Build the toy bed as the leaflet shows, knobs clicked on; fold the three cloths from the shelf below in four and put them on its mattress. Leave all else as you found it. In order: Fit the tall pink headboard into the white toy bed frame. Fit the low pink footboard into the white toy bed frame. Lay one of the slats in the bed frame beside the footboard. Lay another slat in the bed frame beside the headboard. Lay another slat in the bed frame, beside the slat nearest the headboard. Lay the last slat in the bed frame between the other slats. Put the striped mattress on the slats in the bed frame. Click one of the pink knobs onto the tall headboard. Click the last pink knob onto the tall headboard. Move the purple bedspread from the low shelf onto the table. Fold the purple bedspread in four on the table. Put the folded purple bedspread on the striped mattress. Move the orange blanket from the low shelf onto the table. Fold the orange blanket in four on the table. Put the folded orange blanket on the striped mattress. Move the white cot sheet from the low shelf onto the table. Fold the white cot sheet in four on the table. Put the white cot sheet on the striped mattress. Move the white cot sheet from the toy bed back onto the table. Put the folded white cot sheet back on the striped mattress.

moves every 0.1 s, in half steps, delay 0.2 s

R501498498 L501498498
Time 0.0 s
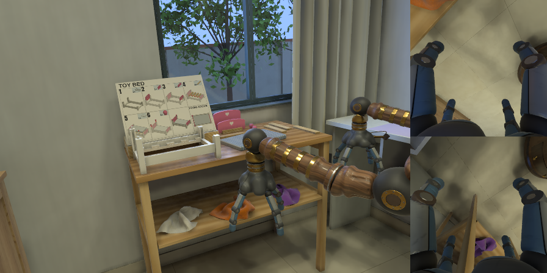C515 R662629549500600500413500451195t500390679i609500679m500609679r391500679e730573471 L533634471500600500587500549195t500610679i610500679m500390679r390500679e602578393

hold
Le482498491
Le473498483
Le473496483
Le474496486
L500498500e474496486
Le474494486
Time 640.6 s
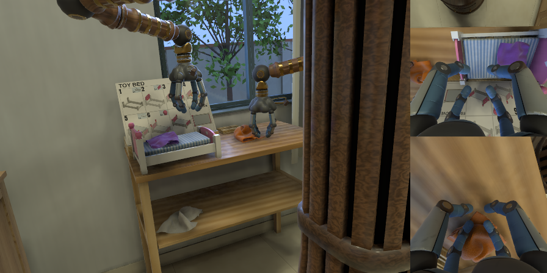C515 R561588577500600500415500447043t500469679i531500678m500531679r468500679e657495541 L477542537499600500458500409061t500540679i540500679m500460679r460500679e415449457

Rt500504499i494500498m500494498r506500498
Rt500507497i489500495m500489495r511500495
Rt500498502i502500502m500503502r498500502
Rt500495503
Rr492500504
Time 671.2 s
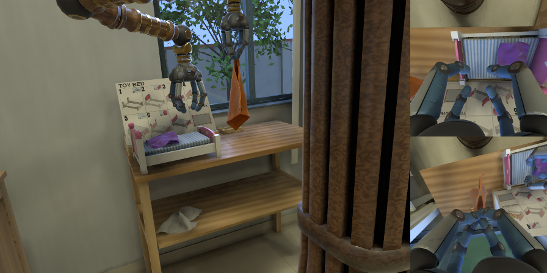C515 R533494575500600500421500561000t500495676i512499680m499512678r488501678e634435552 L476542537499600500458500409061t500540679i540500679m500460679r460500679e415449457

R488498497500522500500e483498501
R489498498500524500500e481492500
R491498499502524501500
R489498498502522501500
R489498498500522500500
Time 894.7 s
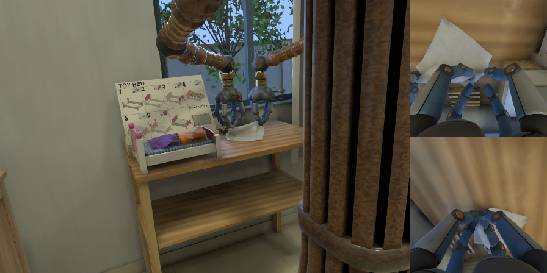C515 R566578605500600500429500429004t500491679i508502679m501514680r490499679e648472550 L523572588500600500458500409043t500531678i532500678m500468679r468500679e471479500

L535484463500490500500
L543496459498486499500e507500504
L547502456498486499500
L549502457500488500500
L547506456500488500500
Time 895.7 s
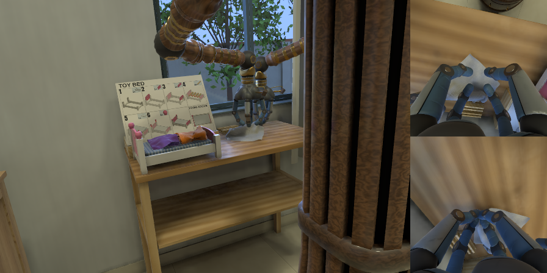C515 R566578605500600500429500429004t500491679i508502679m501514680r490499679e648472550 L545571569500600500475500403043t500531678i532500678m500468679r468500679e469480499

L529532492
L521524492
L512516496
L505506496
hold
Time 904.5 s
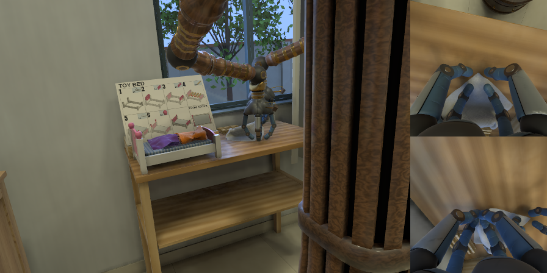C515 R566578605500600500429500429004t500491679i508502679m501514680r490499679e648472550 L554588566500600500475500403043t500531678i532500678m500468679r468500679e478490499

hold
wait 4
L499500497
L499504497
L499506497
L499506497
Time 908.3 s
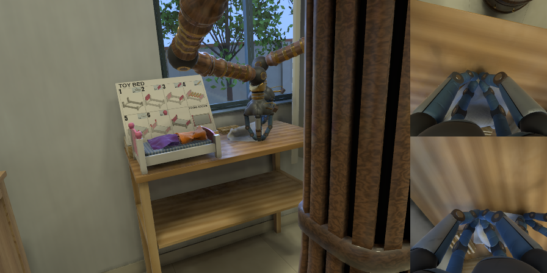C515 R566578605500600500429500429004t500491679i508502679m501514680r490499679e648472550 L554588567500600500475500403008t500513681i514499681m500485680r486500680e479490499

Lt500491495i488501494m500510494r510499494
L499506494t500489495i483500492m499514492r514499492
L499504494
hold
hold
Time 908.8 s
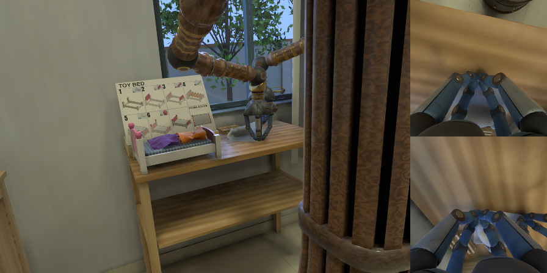C515 R566578605500600500429500429004t500491679i508502679m501514680r490499679e648472550 L554589567500600500475500403003t500510680i512498680m502488680r488501680e479490499

L497504498
hold
hold
L497506498i486502492
hold
L496506500
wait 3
L497506501
hold
Lr513498493
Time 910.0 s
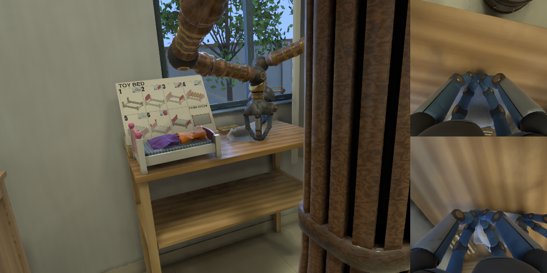C515 R566578605500600500429500429004t500491679i508502679m501514680r490499679e648472550 L554589567500600500475500403003t500510680i512498680m501488680r488502680e479490499

L496506500
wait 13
L497502498t500489493i483502490m499516491r516498491
L497498498t500482489i474502483m499525484r525498484
L497492498t500478486i468502478m499531479r531498479
L497484498m499531478r531498478
L495476497i468502477
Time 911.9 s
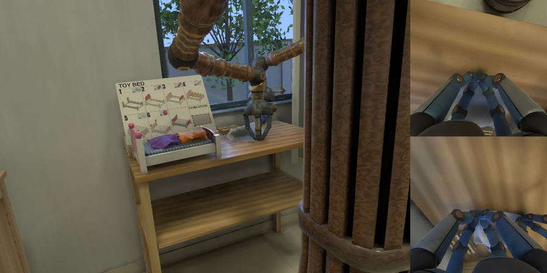C515 R566578605500600500429500429004t500491679i508502679m501514680r490499679e648472550 L554588567500600500475500403002t500509679i511498680m501488680r488502680e479490499

L498470496t500480486
L498472496
L498472496
L498474496
L497478498
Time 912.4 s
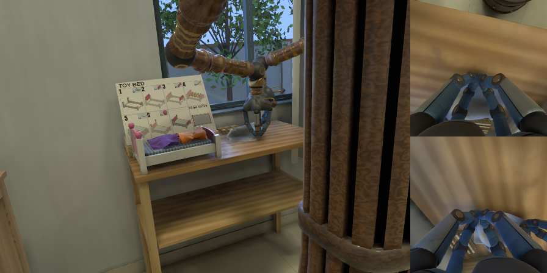C515 R566578605500600500429500429004t500491679i508502679m501514680r490499679e648472550 L553583567500600500475500403000t500508679i510498680m501488680r488501680e477488500

L498486499
L499490497e505494503
L499494497e505494503
hold
hold
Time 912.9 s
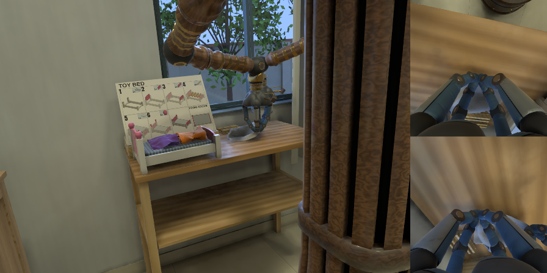C515 R566578605500600500429500429004t500491679i508502679m501514680r490499679e648472550 L553578567500600500475500403000t500508679i510498680m501488680r488502680e476485500

hold
hold
hold
hold
hold
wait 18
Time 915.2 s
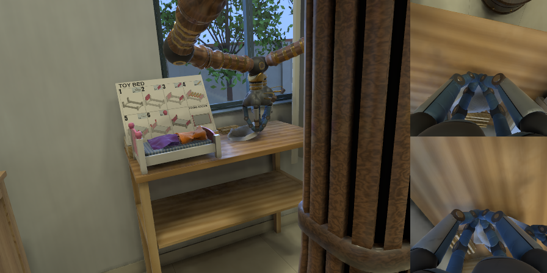C515 R566578605500600500429500429004t500491679i508502679m501514680r490499679e648472550 L553578567500600500475500403000t500508679i510498680m501488680r488502680e476485500

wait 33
R499496497 L498496496
R502490497500502500500 L497490498500502500500
R503482495 L497482498500504500500
R506470494500504500500 L495472497500506500500
R509462494500506500500 L492464497500508500500
R510454492500508500500e512476500 L489456498500512500500
R511446490500508500500e512470500 L488450497500514500500e490470505
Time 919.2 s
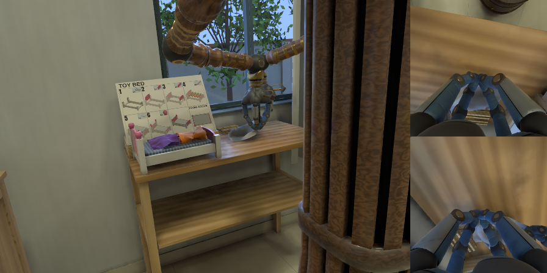C515 R567574604500600500428500431004t500491679i508502679m501514680r490499679e650470550 L552574567500600500473500404000t500508679i510498680m501488680r488501680e474483500

R514442490501508498500e514470500 L488446497500514500500
R516444486500510500500e518474497 L488446497500514500500
R512446481498510499500e514476497 L490450494500514500500
R513446480498510499500e514474497 L488452492500516500500
R512450474500510500500e520474494 L489454491500518500500
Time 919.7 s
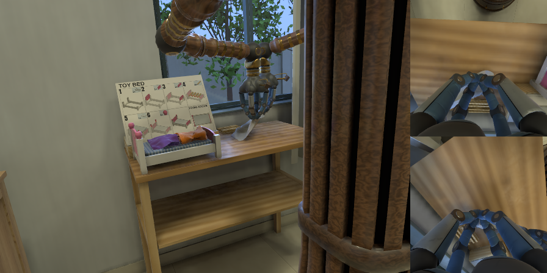C515 R570561602500600501422500437004t500491679i508502679m501514680r490499679e657462549 L549561567500600500461500408000t500508679i510498680m501488680r488501680e470476500

R514452471500510500500e521478492 L489454488498518499500e496492502
R513450468498510499500e520476494 L490454486498518499500i469502478e489482498
R513454465498510499500e519476496 L490458486500518500500e488472500
R513454465498510499500e520476491 L489458488500518500500
R513452465497512501500e517476492 L488458485499518502500
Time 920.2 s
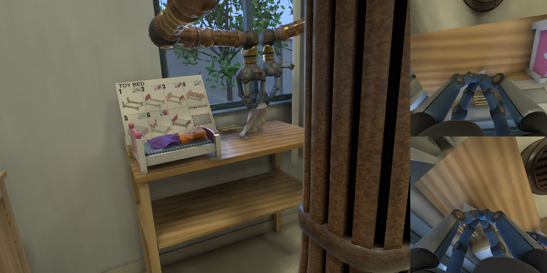C515 R574547595500600501417500445004t500491679i508502679m501514680r490499679e664453547 L547549565501600500446500416000t500508679i510498680m501488680r488501680e465469499

R514452466500512500500 L488456485499518502500
R514456464500510500500 L490456486500520500500
R514458459498510499500 L490458486500520500500
R515462458498510499500 L491460485500518500500
R515468458498510499500e519482489 L494462480498518499500
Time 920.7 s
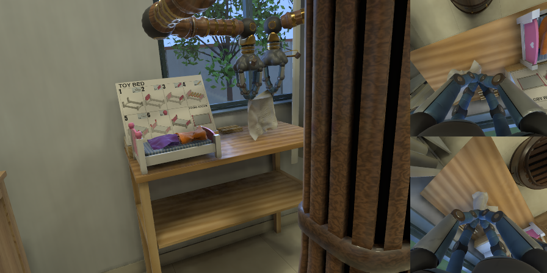C515 R578536587500600501412501453004t500491679i508502679m501514680r490499679e672445543 L544538562500600500433500425000t500508679i510498680m501488680r488501680e461462498

R516470453497508501500e520482487 L497466475498518499500
R518474450497508501500e524486485 L499470468500518500500
R516480449500506500500e521488485 L501472465499518502500
R515482455500506500500e515488488 L503476469499516502500
R512484463498506499500 L504482472500514500500
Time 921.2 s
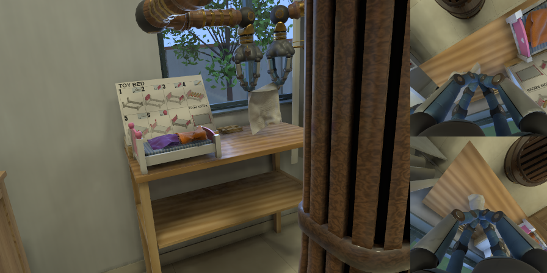C515 R583526574500600500407500462004t500491679i508502679m501514680r490499679e680439538 L543528556500600500420501440000t500508679i510498680m501488680r488501680e456457496

R509488470 L502488478498510499500
R505492477498502499500 L501490484498506499500m499531478
hold
R500498496
R499498497500500500500
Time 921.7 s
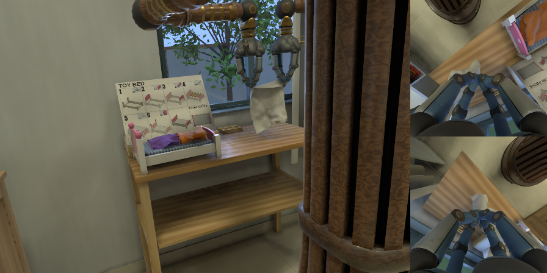C515 R586523565500600500406500466004t500491679i508502679m501514680r490499679e684436534 L544523550500600500413500450001t500508679i510498679m501488680r488501680e454455495

hold
hold
L498498496
hold
hold
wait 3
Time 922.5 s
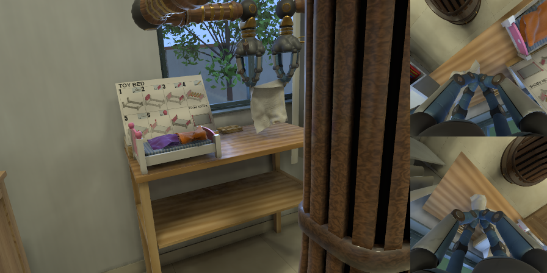C515 R586523565500600500406500466004t500491679i508502679m501514680r490499679e684436534 L544523550500600500413500450001t500508679i510498679m501488680r488501680e454455495

hold
hold
hold
hold
hold
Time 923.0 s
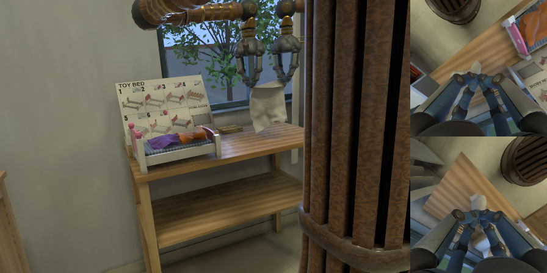C515 R586523565500600500406500466004t500491679i508502679m501514680r490499679e684436534 L544523550500600500414500450000t500508679i510498679m501488680r488501680e454455495

hold
hold
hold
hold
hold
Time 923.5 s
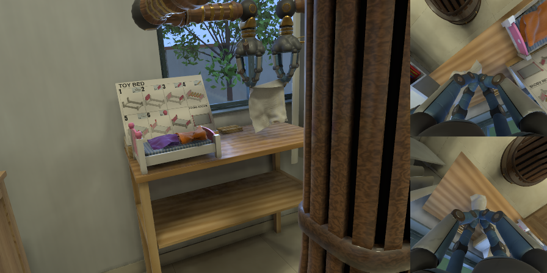C515 R586523565500600500406500466004t500491679i508502679m501514680r490499679e684436534 L544523550500600500414500450000t500508679i510498679m501488680r488501680e454455495

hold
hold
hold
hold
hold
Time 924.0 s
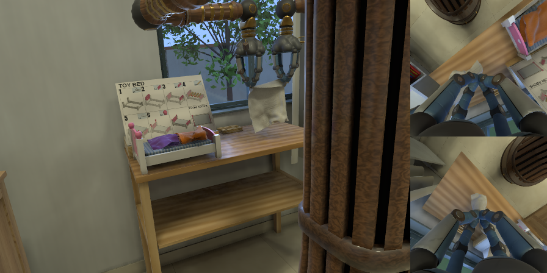C515 R586523565500600500406500466004t500491679i508502679m501514680r490499679e684436534 L544523550500600500414500450000t500508679i510498679m501488680r488501680e454455495

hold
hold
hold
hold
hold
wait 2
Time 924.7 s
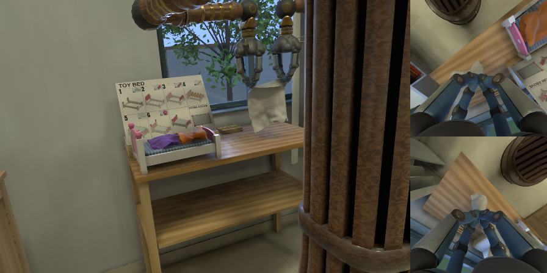C515 R586523565500600500406500466004t500491679i508502679m501514680r490499679e684436534 L544523550500600500414500450000t500508679i510498679m501488680r488501680e454455495

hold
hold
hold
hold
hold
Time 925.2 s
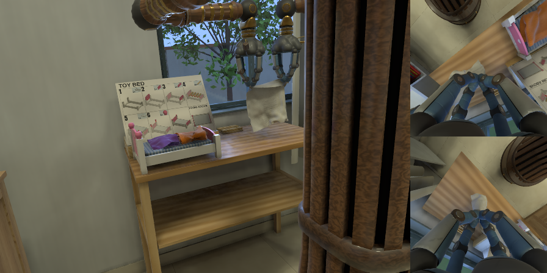C515 R586523565500600500406500466004t500491679i508502679m501514680r490499679e684436534 L544523550500600500414500450000t500508679i510498679m501488680r488502680e454455495

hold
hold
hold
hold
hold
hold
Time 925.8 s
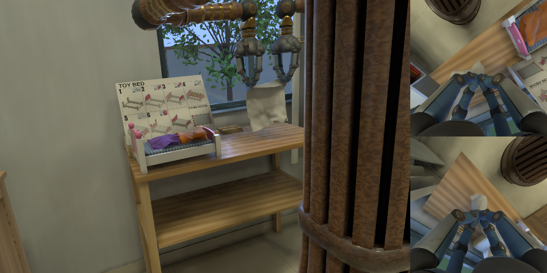C515 R586523565500600500406500466004t500491679i508502679m501514680r490499679e684436534 L544523550500600500414500450000t500508679i510498679m501488680r488502680e454455495

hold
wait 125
R503502492 L501502491
R504506486 L502506485
R507510481 L506510480
R511514476 L507514474500502500500e498504499
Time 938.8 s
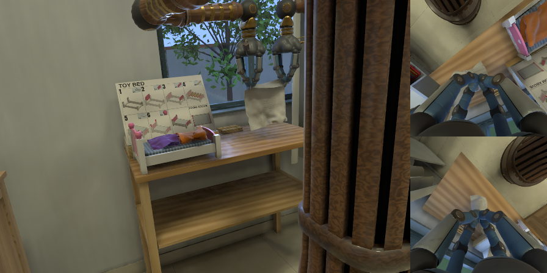C515 R587523565500600500406500466004t500491679i508502679m501514680r490499679e685436534 L544523549500600500414500450000t500508679i510498679m501488680r488502680e454456495

R511520476 L507520474
R510522480 L506522480
R504524493e502510501 L500526493
R498524511 L495526508
R490524522 L489526521
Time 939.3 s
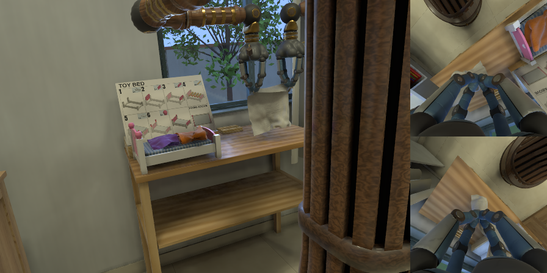C515 R590529559500600500406500466004t500491679i508502679m501514680r490499679e688439532 L546529544500600500413500451000t500508679i510498679m501488680r488502680e454458495

R488524530 L486524529
R487526532 L487524532
R487526532 L487526532
R487524532 L487526532e511512505
R487524532 L487524532e510510504
